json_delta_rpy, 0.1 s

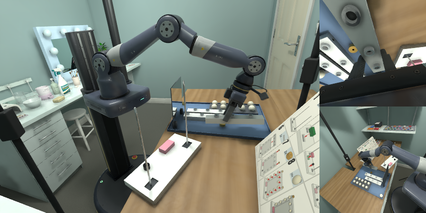R 595 194 87, -29 -24 -93, 40 -91 11, 40. Base. Camera 843 -413 454, -66 62 -43, 72 68 -12

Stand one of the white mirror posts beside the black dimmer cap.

{"arm": {"position": {"x": 0.1, "y": -5.2, "z": 11.6}, "rotation": {"roll": -2.1, "pitch": -3.5, "yaw": 0.0}, "grip": 0.27}}
